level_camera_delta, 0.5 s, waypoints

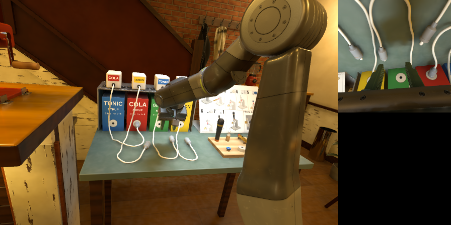R 29 312 726, -9 86 49, -99 0 -17, 44. Base. Camera 411, 3 32 95, 99 -11 0

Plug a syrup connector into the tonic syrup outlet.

R535506500500502500500 B500500500
